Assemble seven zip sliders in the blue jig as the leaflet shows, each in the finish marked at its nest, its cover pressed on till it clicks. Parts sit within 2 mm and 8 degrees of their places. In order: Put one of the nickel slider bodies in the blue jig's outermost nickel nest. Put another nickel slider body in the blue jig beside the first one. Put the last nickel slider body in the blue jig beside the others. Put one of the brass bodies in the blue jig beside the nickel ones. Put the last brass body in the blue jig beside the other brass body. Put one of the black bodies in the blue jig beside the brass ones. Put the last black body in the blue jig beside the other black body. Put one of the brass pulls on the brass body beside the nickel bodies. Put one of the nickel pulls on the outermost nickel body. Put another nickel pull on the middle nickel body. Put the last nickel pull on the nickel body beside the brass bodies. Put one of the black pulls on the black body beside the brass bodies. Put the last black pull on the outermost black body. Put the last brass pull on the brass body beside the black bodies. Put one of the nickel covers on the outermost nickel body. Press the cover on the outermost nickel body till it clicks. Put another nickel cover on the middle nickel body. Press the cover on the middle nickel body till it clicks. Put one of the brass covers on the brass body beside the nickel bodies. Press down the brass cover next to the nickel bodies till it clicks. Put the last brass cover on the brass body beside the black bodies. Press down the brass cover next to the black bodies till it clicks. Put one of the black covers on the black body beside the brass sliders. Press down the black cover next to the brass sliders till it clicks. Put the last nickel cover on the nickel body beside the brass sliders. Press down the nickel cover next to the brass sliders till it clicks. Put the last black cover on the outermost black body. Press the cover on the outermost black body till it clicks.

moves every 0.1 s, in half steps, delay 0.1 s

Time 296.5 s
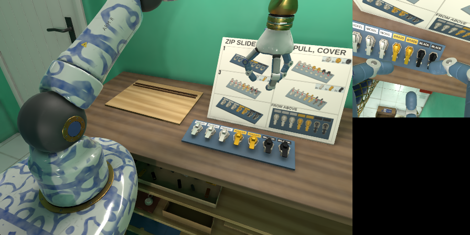C535 R563572397500600500581500441056t500464638i531518637m469518637e482512391

done
